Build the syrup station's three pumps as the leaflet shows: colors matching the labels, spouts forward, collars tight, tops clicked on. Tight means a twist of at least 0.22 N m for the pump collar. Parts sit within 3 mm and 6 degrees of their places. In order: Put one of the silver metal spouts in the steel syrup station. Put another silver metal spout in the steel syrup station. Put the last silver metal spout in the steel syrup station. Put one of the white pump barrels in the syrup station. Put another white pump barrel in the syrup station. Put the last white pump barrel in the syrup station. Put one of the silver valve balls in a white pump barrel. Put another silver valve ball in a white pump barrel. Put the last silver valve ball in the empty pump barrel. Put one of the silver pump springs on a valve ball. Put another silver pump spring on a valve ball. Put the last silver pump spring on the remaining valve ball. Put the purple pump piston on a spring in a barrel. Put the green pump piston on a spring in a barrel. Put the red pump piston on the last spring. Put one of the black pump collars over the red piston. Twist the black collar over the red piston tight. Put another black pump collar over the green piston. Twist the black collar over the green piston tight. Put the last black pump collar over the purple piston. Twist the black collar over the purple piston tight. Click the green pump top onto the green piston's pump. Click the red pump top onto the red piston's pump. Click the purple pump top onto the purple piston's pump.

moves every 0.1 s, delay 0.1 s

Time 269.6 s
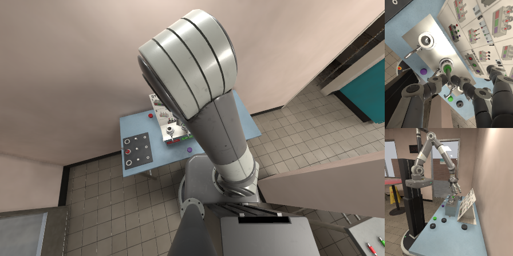C563 R486678353504599512536488592006t500485675i530595677m500514677r470595676e499532283 E500563

R502503504496500502500
R501504502
R500505500
R500505499
R501505500
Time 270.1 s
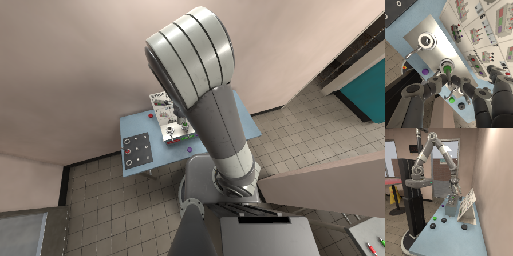C563 R487680354502600507537493593006t500485675i530595677m500514677r470595676e499534289 E500563

R501505500
R500506500
R500506500
R500505500
R500505500
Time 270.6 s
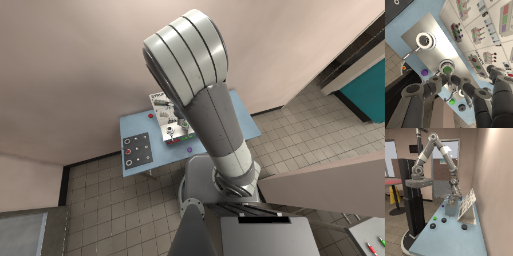C563 R487683354502600507537493593006t500485675i530595677m500514677r470595676e498535291 E500563

R500505500
R500505500
R500505500
R501505499
R501503500
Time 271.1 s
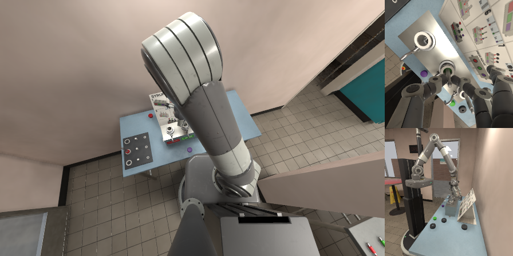C563 R487686354502600507537493593006t500485675i530595677m500514677r470595676e496537293 E500563

R500501500
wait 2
Rt500517492m500472486r500499500
R500499500t500507497m500488495
Rt500499500m500501500r500501500
Rt500498500m500502500r500501500
Rt500497500m500503500
Rt500496500m500503500
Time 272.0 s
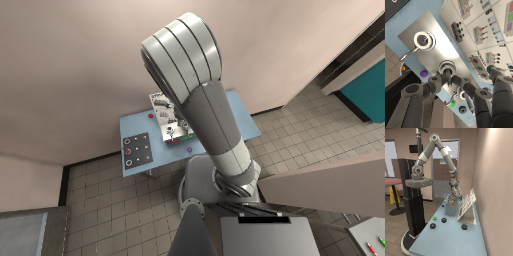C563 R487686354502600507537493593010t500483675i530595677m500516678r470596676e496537293 E500563

Rt500493500i500512493m500505500r500512493
Ri500517491r500520488
Ri500519489r500520487
R501499500i500518488r500516489
R501493500i500512491m500501500r500511491
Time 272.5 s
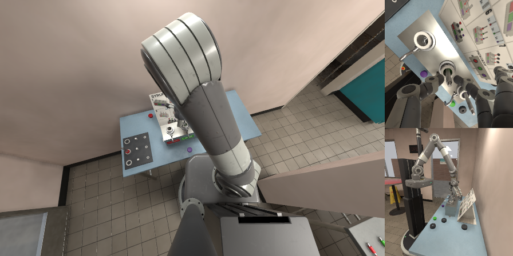C563 R487686354502600507537493593022t500476675i530610669m500521678r470612667e496537293 E500563

R500487500i500510492r500508494
R500481500r500505496
R499477499i500503497
R494478498
R487483495t500498500i500502498m500502500
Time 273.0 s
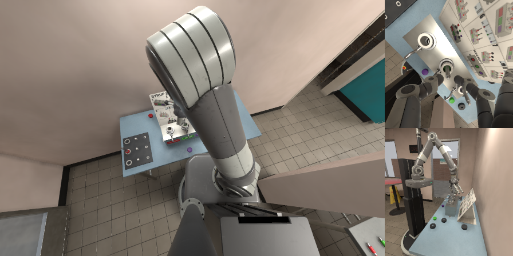C563 R487678354502600507537493593023t500476675i530623658m500522678r470625657e500533288 E500563

R472492490
R459501486i500504496e480506489
R450508483499501500500e472511489
R445512480
R444514480i500503497
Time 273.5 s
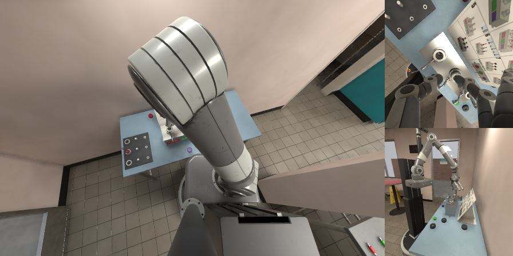C563 R469675348502600506537494593027t500474675i530622659m500524678r470625657e494534281 E500563

R445516480500501500500i500503497
R444517480
R444517480499501501500
R445517480i500503497
R446518480500501501500
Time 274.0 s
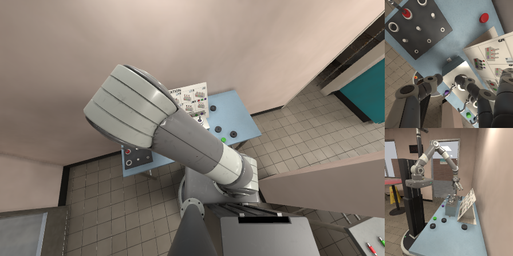C563 R438684337503600505539494592027t500474675i530621661m500524678r470624657e476545276 E500563

R445518480500501501500
R445518480500501501500i500503497
R446518481500501501500
R446518481i500503497
R448516482499501502500i500503497e477534492
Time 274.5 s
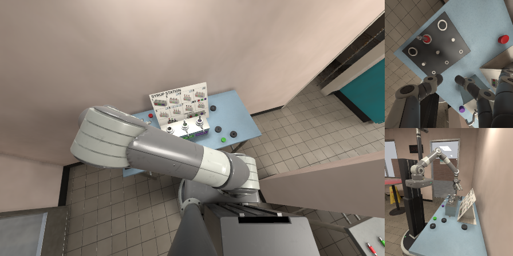C563 R407694326503600505541494591027t500474675i530619662m500524678r470624657e460562271 E500563

R453515484i500506494e480533493
R462512487e485528496
R470509489e490522499
R480506493
R489503497
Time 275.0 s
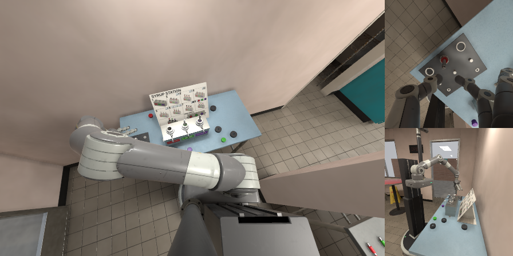C563 R383702317503600504542495591027t500474675i530619662m500524678r470624657e450579268 E500563

R495501500
hold
hold
hold
hold
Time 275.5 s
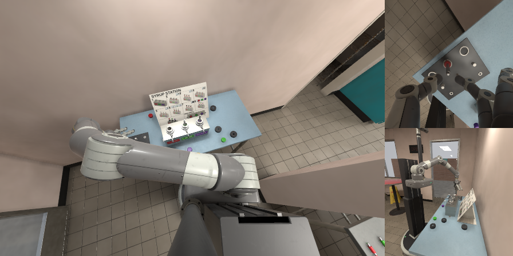C563 R380703316502600504542496591027t500474675i530619662m500524678r470624657e449582268 E500563

hold
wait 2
R501506500
R501513500
R501519500
R500521500
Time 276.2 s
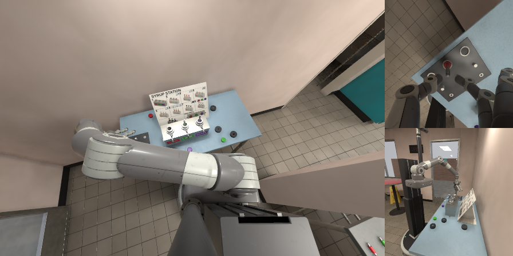C563 R380707317502600504542496591027t500474675i530619662m500524678r470624657e448583268 E500563

R500518500
R500513500t500503500m500496500
R500507500t500504500
R500502500m500496500
Rt500504500m500496500
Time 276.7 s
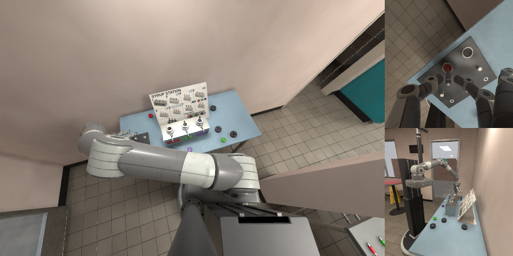C563 R380715317502600504542496591022t500476675i530619662m500521678r470624657e447589270 E500563

R501500500t500504500m500496500
Rm500496500
Rt500504500m500496500
Rm500496500
Rt500504500m500496500
Rt500499500m500499499
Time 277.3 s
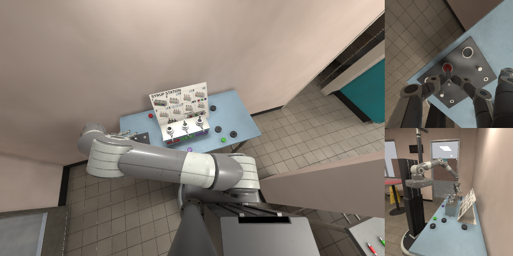C563 R380715317502600504542496591011t500481675i530619662m500515678r470624657e447589270 E500563

Rt500507497i500504497m500487494r500498501
Rt500515493i500501500m500475488r500495505
Rt500521490i500496503m500468483r500492506
R500499500i500491507m500470484r500492506
R500493500t500521491i500491506r500492506
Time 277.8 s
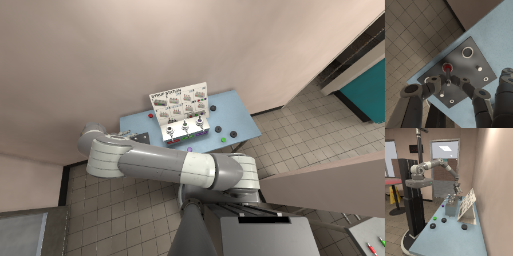C563 R380715317502600504542496591006t500483675i530617664m500512677r470618662e447589270 E500563

R501485500i500495503r500492505
R506477502i500498501r500492505
R513471504501500499500t500520491r500492505
R528467509502501498500r500492505
R542466513503501498500i500504497r500492505
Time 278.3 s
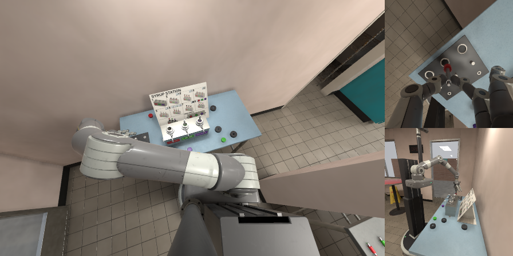C563 R384704318502600505542495590006t500483675i530603673m500513677r470607670e449581268 E500563

R550467517503501498500r500492504
R553469517504501498500r500492504
R554472518504501497500
R555473517504501496500
R556473518505501496500e525471491
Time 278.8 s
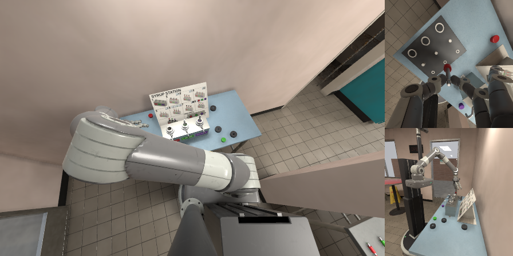C563 R413686327505599512544487589006t500483675i530602674m500513677r470596676e463558265 E500563

R556474518505501497500e526473492
R556476519504501497500e526475495
R556477519504501497500e526477497
R553481518503501497500e525480500
R548486516503501497500e522484502
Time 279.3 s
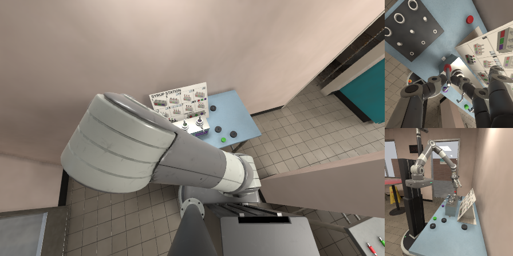C563 R443673337509598519545479587006t500483675i530602674m500513677r470596676e478542262 E500563

R538495513e514491503
R527503509502500498500
R515508506
R505509502
R501506501
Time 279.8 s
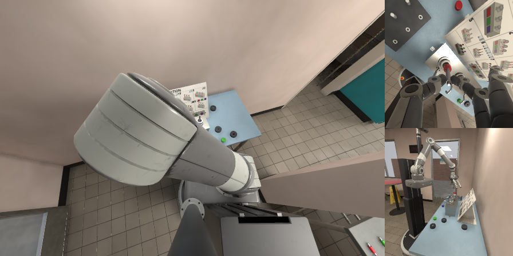C563 R459673342511597522544475586006t500483675i530602674m500513677r470596676e485537264 E500563

hold
R500500500
hold
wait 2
R501501500
R501503500
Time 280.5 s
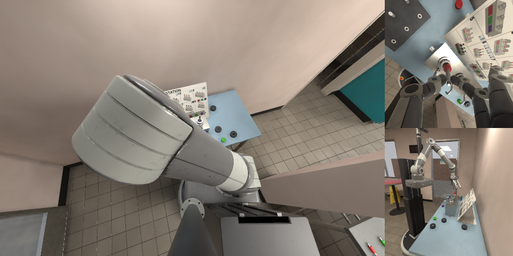C563 R459674342511597523544475586006t500483675i530602674m500513677r470596676e484538264 E500563

R500505499
R500505499
R500505499
R500504500499500501500
R501502501498500502500
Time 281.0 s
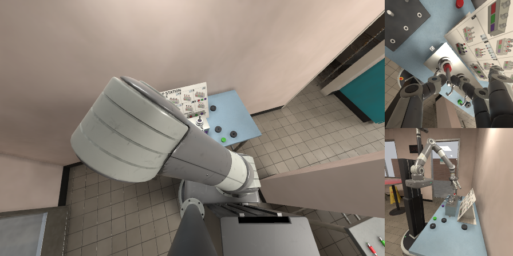C563 R459677342511597523544475586006t500483675i530602674m500513677r470596676e483539265 E500563

R502500503496500503500
R503500505494500503500
R503500506493500503500
R503500506493500503500
R503500506494500504500
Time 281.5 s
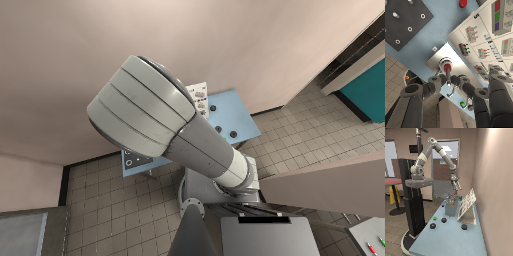C563 R460678344507599514545484588006t500483675i530602674m500513677r470596676e485538273 E500563

R504500506494500504500
R503500505494500503500
R501503503
R500505500
R500505499
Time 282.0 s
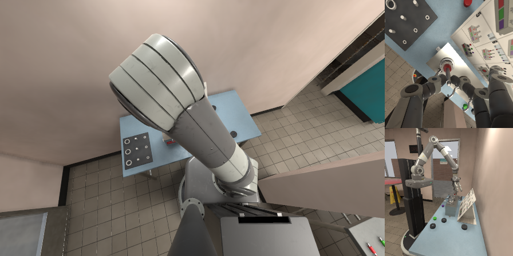C563 R461678346502600504546495589006t500483675i530602674m500513677r470596676e488538281 E500563

R501505500
R501506500
R500506500
R500505500
R501505500
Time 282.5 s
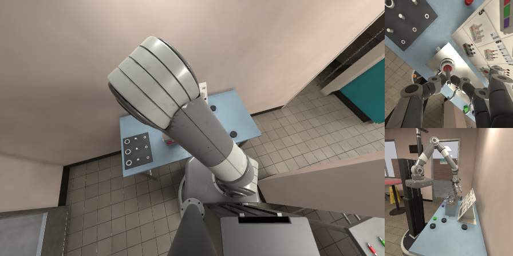C563 R461682346502600504546495589006t500483675i530602674m500513677r470596676e487539283 E500563

R501505500t500521490m500471485r500499500
R500505500
R500505500
R500505500
R500505500
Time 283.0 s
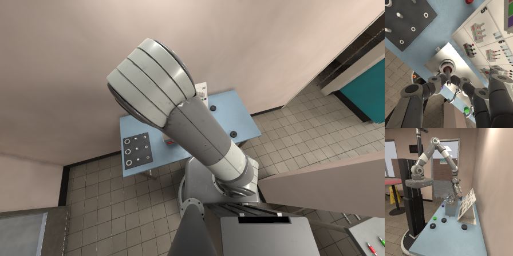C563 R461685346502600504546495589006t500483675i530602674m500513677r470594676e485540284 E500563

R500504500
hold
hold
R501501499
hold
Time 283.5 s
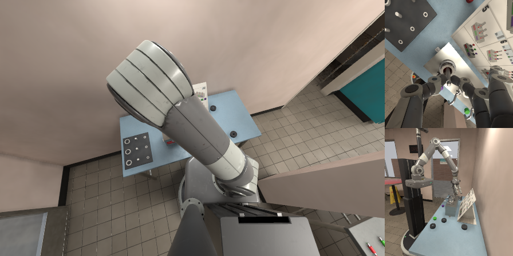C563 R461686346502600504546495589006t500483675i530602674m500513677r470594676e484541285 E500563

R500500500t500513495i500504498m500482492
Rt500502499i500501500m500497499
R500500500t500499500m500501500
Rt500497500m500502500
Rt500496500m500503500
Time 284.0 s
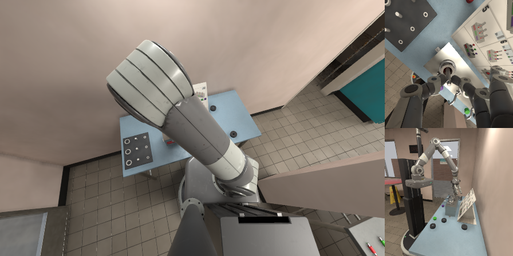C563 R461686346502600504546495589010t500482675i530601674m500515677r470594676e484541285 E500563

Rt500495500i500505497m500505500r500506498
Rt500494500i500509495m500506500r500515492
Rt500497501i500513491r500517491
Rt500498501i500517488m500503501r500516490
R500497500i500512491r500515489
R500492500i500510492r500513490
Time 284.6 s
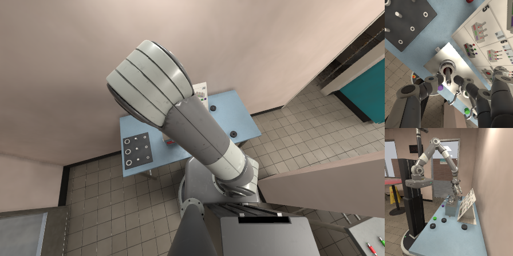C563 R461686346502600504546495589022t500476675i530610669m500521677r470611667e484541285 E500563

R501486500i500505496
R501480500i500505496r500505496
R500479500i500505496
R500484500i500505496r500501499
R500490500i500505495
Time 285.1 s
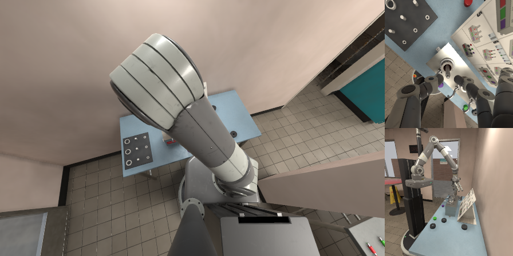C563 R461678346501600505546495589023t500476676i530619662m500522678r470624658e489537281 E500563

Ri500505495
hold
hold
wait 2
Rt500498501i500504497m500502501r500499501
Rt500484505i500498502m500515504r500493506
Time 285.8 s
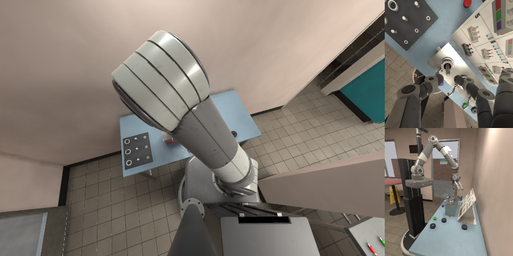C563 R461676346502600504546495589023t500476676i530620661m500522678r470625657e490536280 E500563

Rt500460507i500490507m500533505r500481514
Rt500444502i500479514m500554501r500474517
Rt500444496i500473515m500552497r500474515
Rt500463493m500537494r500482509
Rm500519495
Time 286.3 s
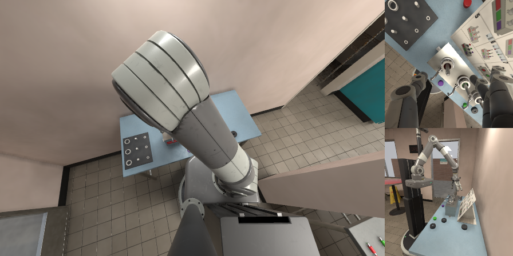C563 R461676346502600504546495589121t500427682i530601675m500571683r470601673e490536280 E500563

Rt500492496i500498500
Rt500496498r500498501
R501498500t500504499i500493500m500493500r500492501
R504493501500499500500t500511499i500487500m500488500r500487500
R512488502500496500500i500488500m500488500r500488500
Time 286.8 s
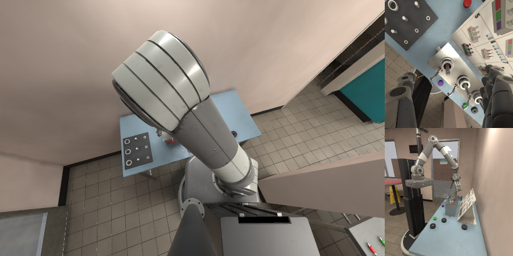C563 R461675346502600504546495589152t500409676i530590678m500588678r470590678e490536280 E500563

R526485504500493500500t500510499i500489499m500489499r500490499
R539486507499490500500t500507500i500489500m500489500r500489500
R549489510499486500500t500507500i500488500m500488500r500488500
R553493510499484500500t500507500i500488500m500488500r500488500
R554496510500482500500t500507500i500488500m500488500r500488500
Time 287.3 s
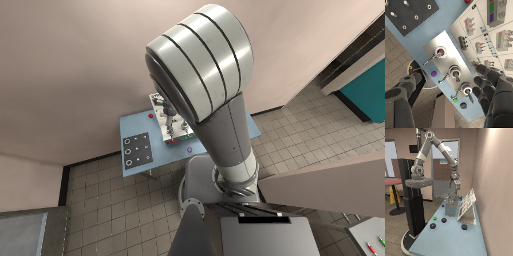C563 R478668349500600504530496595121t500424676i530570678m500569678r470570678e504530281 E500563

R554497510500481500500t500508500i500488500m500488500r500488500
R553498510499480499500t500508500i500488500m500488500r500488500
R551500510499479499500t500509500i500488500m500488500r500488500
R551502510500478499500t500510500i500489500m500495500r500489500e513499509
R551504509500478499500t500511500i500495500m500495500r500495500
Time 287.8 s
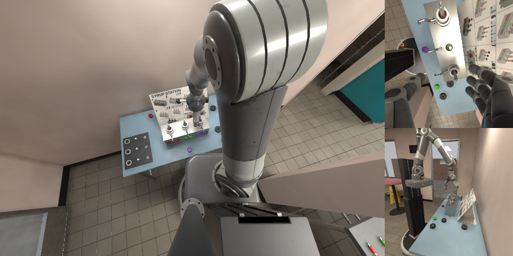C563 R507667354498600503493497600094t500434676i530552678m500551678r470552678e519526285 E500563

R550507509499478499500t500511500i500496500m500496500r500496500
R549512510499478499500t500511500
R547518510500478499500t500510500r500498500
R544524508500477499500t500503500i500497500m500497500r500497500
R540530507500478499500t500501500i500499500m500499500r500499500
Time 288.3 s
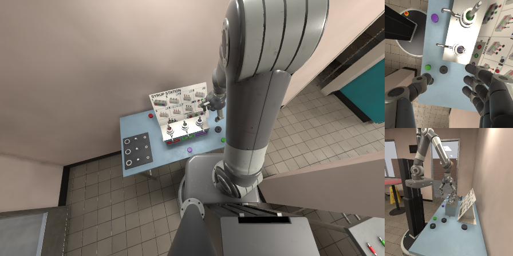C563 R535673359498600501452498588073t500448676i530545678m500545678r470546678e525528296 E500563

R534537507500479499500t500503499i500498500m500498500r500498500
R526544505500479499500t500511498i500495499m500495499r500495499
R518548503501479499500t500501500i500499500m500500499r500499500
R511551502501480499500t500501500i500502500m500502500r500501500
R505553501501482499500
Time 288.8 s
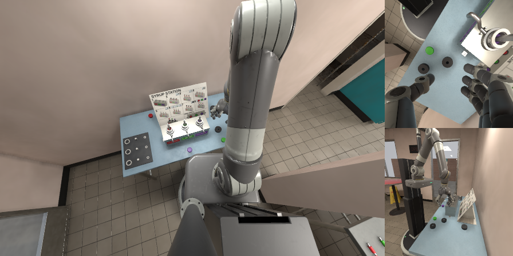C563 R552695362499600499420500560062t500456675i530541678m500541677r470542678e533540318 E500563

R501551501501485500500i500502500r500502500e517534536
R499546500501487500500
R498538499501490500500
R499528500501493500500
R500518500501496500500
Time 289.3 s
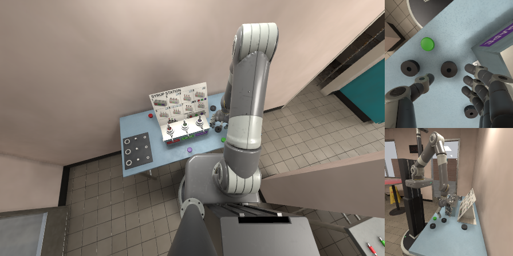C563 R553722363500600499407500536067t500454676i530544678m500545678r470544678e543558337 E500563

R500510500
R499504500
hold
hold
hold
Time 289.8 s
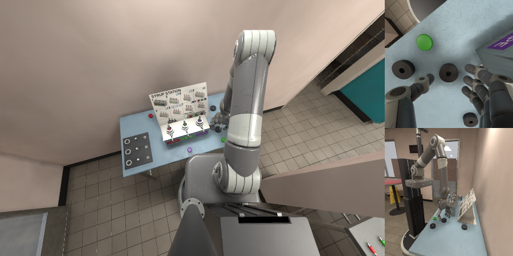C563 R553727363500600500405500533067t500454676i530544678m500545678r470544678e545562340 E500563

R500503500
R500508500
R500513500
R500514500
R500511500
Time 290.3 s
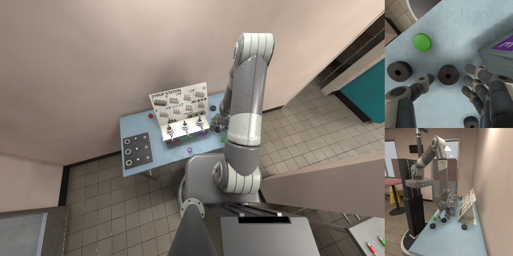C563 R553731363500600500405500533067t500454676i530544678m500545678r470544678e546565342 E500563

R500508500t500504500i500496500m500496500r500496500
R500505500t500512500i500488500m500488500r500488500
hold
Rt500512500i500488500m500488500r500488500
Rt500501500i500500499m500500499r500500499
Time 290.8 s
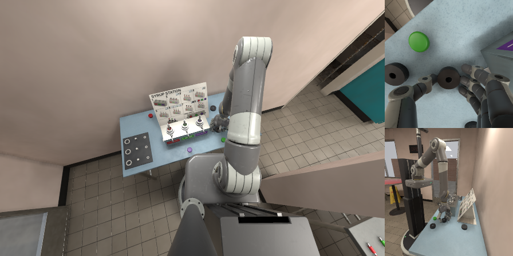C563 R553734363500600500405500533051t500462676i530534678m500536678r470534678e547568344 E500563

Rt500506498i500500499m500497499r500500499
Rt500512497i500498499m500493498r500498499
Rt500514496i500495499m500491498r500495499
Rt500514496i500493499m500487498r500493499
Rt500513497i500494499m500485497r500494499
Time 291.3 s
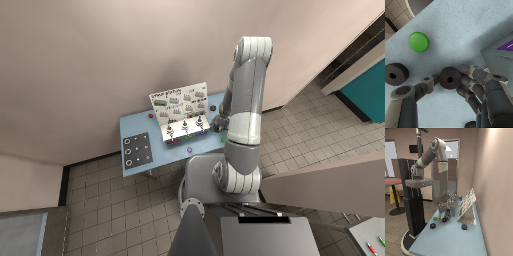C563 R553734363500600500405500533049t500467675i530530677m500539678r470530677e547568344 E500563

Rm500483497
Ri500497500m500482497r500497500
Rt500512497m500481497r500498500
Rt500513497i500497500m500480496r500498500
hold
hold
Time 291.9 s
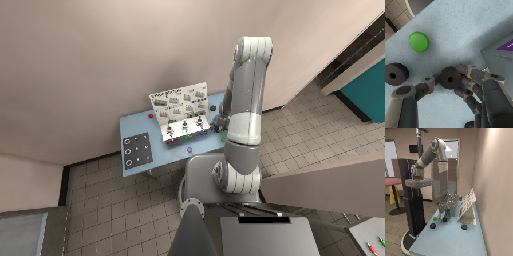C563 R553734363500600500405500533048t500468675i530525677m500539679r470524676e547568344 E500563

hold
hold
R500501499
hold
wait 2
R500494500
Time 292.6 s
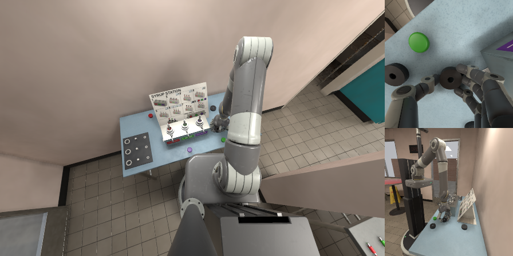C563 R553734363500600500406500533048t500468675i530525677m500539679r470524676e548568344 E500563

R500485500
R500470500
R500457500
R500447500
R499441500
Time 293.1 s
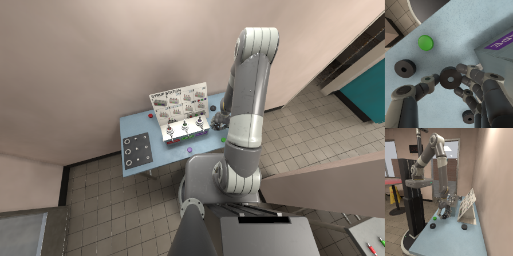C563 R553722362500600500406500533048t500468675i530525677m500539679r470524676e544558337 E500563

R495438499e475458456
R489439498499499499500
R480444497499494499500
R473451496499488500500
R467459494499482500500
